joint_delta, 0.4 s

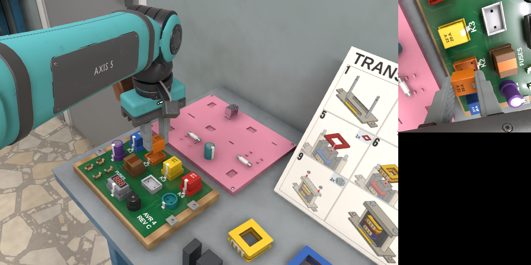R joints -25 -14 118 0 76 -58, 463 191 68, 1 1 -100, -99 12 -1, 27. Camera 116 -242 541, 57 52 -63, 70 -71 4

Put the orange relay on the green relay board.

R500495508499496457474
